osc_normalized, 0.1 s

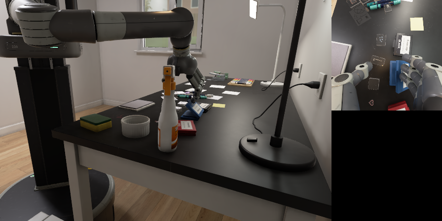R 319 576 93, -38 25 -89, 63 77 -5, 78, tips 0 -52 176, 30 49 178, 0 49 178, -30 50 178. Camera 1090 234 262, -91 31 -29, 32 95 2

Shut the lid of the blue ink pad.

[-0.028, -0.028, -0.035, -0.002, 0.009, 0.011, -0.03, 0.000, 0.000, 0.000, 0.000, 0.000, 0.000, 0.000, 0.000, 0.000, 0.000, 0.000, 0.000]
